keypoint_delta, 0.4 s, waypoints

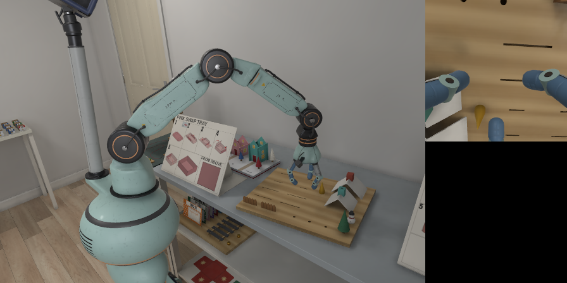R 282 584 969, -1 100 3, -44 -3 90, 61, tips 0 -39 146, 33 19 146, -33 19 147. Base. Camera 701, -4 38 93, 99 10 0

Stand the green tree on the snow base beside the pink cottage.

R556484365518497498488501491t500500500i501501500m500500500 B500500500
